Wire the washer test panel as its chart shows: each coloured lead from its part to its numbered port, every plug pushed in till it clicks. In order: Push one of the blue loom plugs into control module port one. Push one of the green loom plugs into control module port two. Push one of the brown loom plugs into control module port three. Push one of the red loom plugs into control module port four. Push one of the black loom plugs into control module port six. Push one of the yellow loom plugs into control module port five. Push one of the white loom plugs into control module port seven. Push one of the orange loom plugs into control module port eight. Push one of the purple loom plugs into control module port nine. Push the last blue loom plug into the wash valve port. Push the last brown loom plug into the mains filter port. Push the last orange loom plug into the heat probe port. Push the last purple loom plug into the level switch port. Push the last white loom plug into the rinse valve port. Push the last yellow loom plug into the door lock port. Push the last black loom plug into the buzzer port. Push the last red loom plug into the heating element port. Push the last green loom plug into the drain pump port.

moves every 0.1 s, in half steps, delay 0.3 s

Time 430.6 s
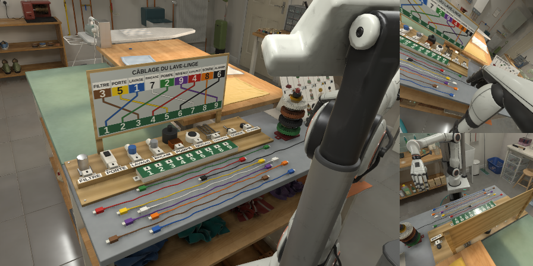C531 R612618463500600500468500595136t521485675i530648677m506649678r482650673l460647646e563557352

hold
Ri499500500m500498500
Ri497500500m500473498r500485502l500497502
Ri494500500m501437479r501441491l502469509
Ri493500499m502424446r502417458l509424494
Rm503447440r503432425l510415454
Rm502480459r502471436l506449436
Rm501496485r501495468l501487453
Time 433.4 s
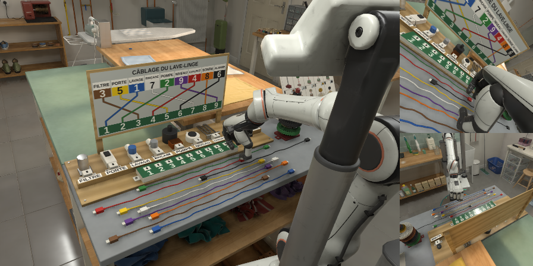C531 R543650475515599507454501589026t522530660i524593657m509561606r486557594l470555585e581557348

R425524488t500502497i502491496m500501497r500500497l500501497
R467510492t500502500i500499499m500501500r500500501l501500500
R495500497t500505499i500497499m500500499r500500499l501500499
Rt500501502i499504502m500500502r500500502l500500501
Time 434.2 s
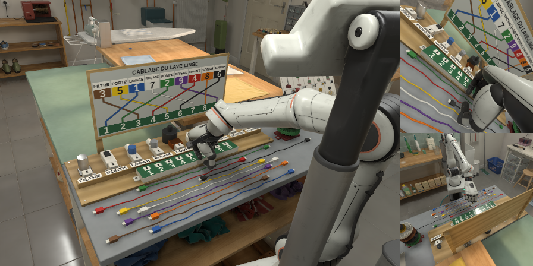C531 R514660470518598510449500586010t524543654i525587655m509562604r486557593l470556584e579555360

hold
R502498500
hold
R502498499
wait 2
E503498
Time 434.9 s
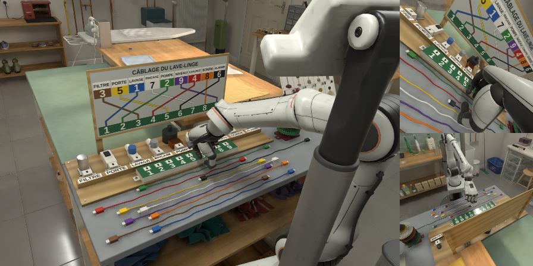C531 R514660471518598510449500586012t524543655i525590657m509562606r486557594l469556585e579555360

E519486
E543470
E561458
E558459
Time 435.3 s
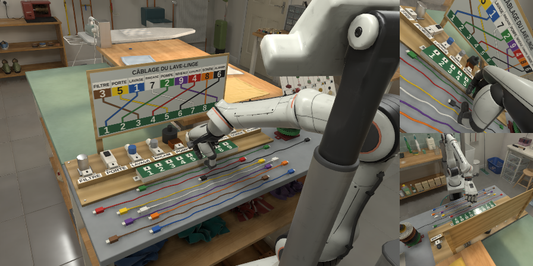C531 R514660470518598510449500586012t524543655i525590657m509562606r486557594l469556585e580556360

E538473
hold
hold
hold
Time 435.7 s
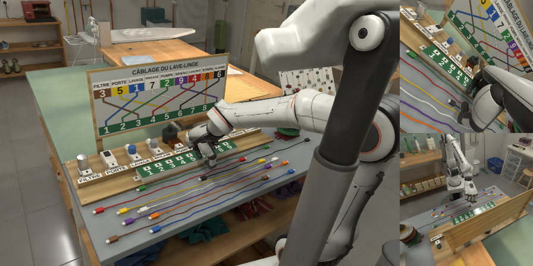C531 R514660470518598510449500586012t524543655i525590657m509562606r486557594l469556585e579556360

hold
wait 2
R504532505500498500500
R509564509500494500500
R510578510500494500500
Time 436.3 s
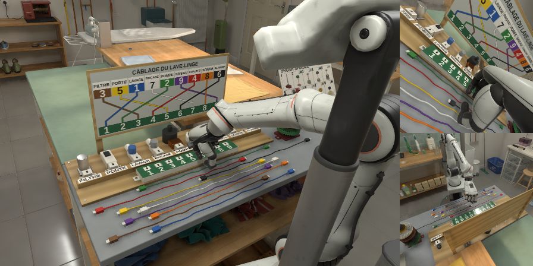C531 R514660470518598510449500586012t524543655i525590657m509562606r486557594l469556585e579556360

R509570509502496501500
R506558506502496501500
R505542503t500504500i500497500
R504522500t500506500i500495500
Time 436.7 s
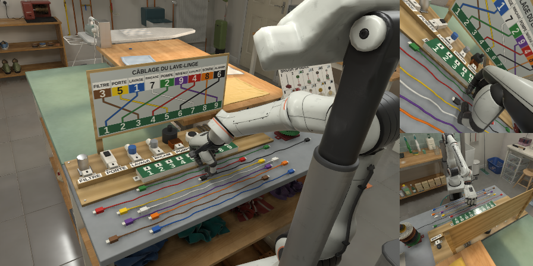C531 R515669472518598510447501585012t524543655i525590657m509562606r486557594l469556585e576555365

R503510499i500495500
Rt500503500i500501500
Rt500502500i500501500
Rt500502500
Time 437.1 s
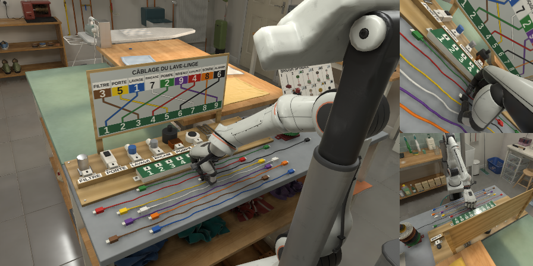C531 R516680473518598511445501583009t524545655i525589657m509562606r486557594l469556585e572555370

Rt500503500
Rt500503500
Rt500503500
Rt500503500
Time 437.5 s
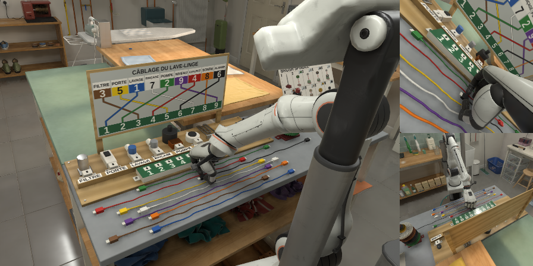C531 R516681473517598512445500584004t524549655i525588656m509562606r486557594l469556585e572555370

hold
Rt500503500
Rt500500499i500498500m500500499r500500499l501500499
Rt501502498i501495499m500500496r500501496l501500497
Rt501504497i501493498m500499495r500500496l501501496
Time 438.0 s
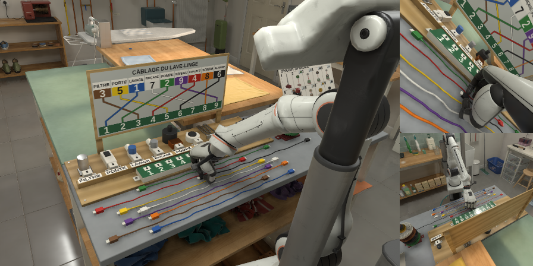C531 R516681473517598512445500584001t524553655i525589656m509562606r486557594l469556585e572555370

R504498497m500500495r500500496l501501496
R504494497t501505498m500500495r500500496l501501496
R501494498m500500496r500500496
R496488495i501495498m500500496r500501496l500501497
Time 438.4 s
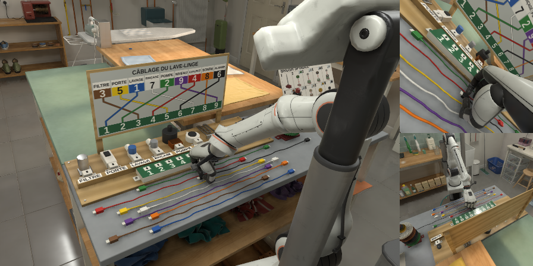C531 R516681473517598512445500584000t525554654i525587656m509562602r486557591l470556582e572555370

R489480491m500500496r500501496l500501497
R489480491m500500496r500501496l500501497
R494490494m500500496r499501496l500501497
hold
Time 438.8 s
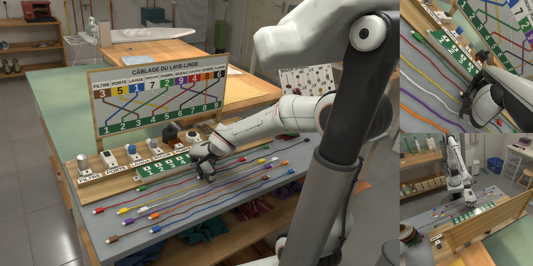C531 R515679472517598511445500584000t525553654i525586656m509562596r486558585l470558577e573555369

Rm500501497r499502498l500501498
hold
R482498488
R445498463m500501499r500502499
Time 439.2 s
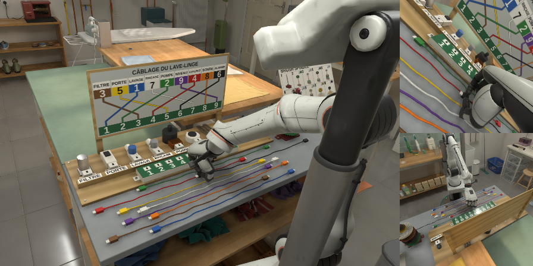C531 R514677471518598511445500583000t525553654i525586656m509562591r486559581l469559573e574555368

R418498445498500499500
R412500440
R414500441497498498500
R412500440
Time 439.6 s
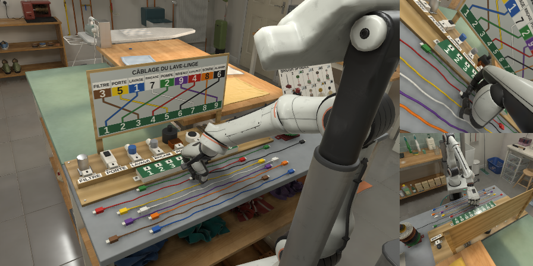C531 R506677466518598511445500584000t525553654i525586656m509563589r486561580l469560572e574555368

R411500441
R414502441496500500500
R412500440
R416500442496498500500
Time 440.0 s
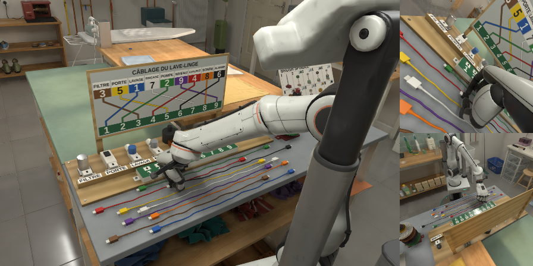C531 R487677453519598510445502583000t525553654i525586656m509564589r486561580l469560572e569555371

R421502444
R438506456
R452512466497500501500
R467516477
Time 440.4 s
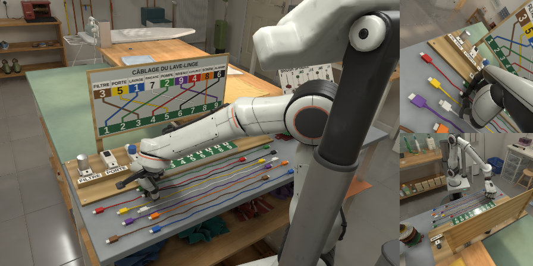C531 R467677440521597509444504583000t525553654i525586656m509564589r486561580l469560572e559557374

R480514487t500503499i500497499
Rt500499500i500499500
Ri500501500
Rt500498500i500502500
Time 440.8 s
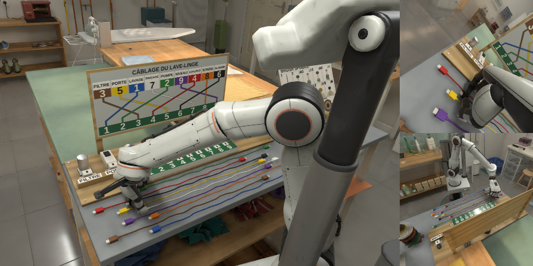C531 R457680433521597508445506583000t525553654i525586656m509564589r486561580l469560572e550559375

Rt500498500i500503500
Rt500497500i499503500
Rt500493500i499505500m500499506r500497504l501497503
Rt500493500i499504501m500499508r500496505l500498504
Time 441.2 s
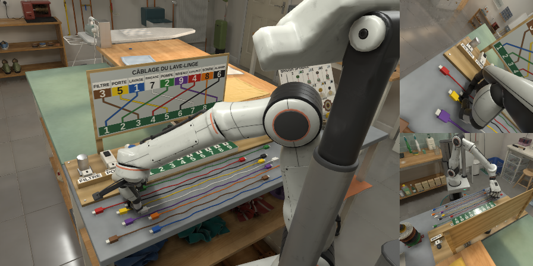C531 R457680433521598508444505583003t524551655i525587656m509564589r486561580l469560572e549559375

Rm500501510r500498509l501497508
Rm500500509r500500506l500499505
Rt500499500i500500501m500499507r500500504l501500503
Rm500500503r500500503l501500502
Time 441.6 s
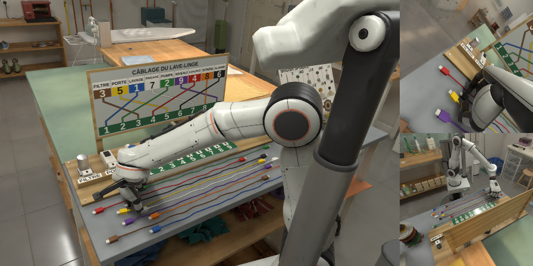C531 R457680433520598507444505583011t524544655i524592656m509563595r486558584l469557576e549559375

R500500500m500500502r500500503l501500502
Rm500500502r500500503l500500502
Rr500500503l500500502
Rr500499502l500500502
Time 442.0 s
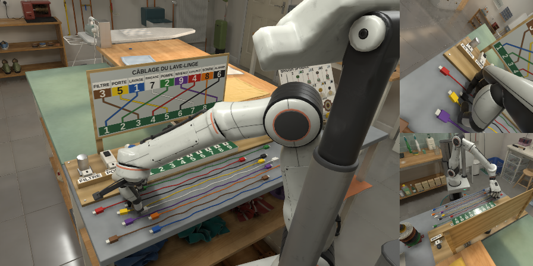C531 R457680433520598508444505583013t524543654i525591657m509562603r486558590l470556581e549559375

Ri500500501
hold
Rl501499501
R504488500
R508464502i500499500
R528456516503502499500i500499499
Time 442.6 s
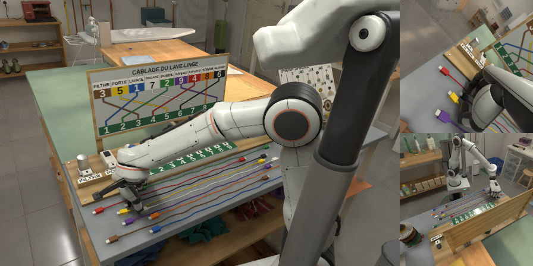C531 R457680433520598508445505583012t524543654i525591657m509562605r486557594l469556584e549559375

R561472534505506498500
R585488550506508497500
R597494556509508496500
R599496557509508496500
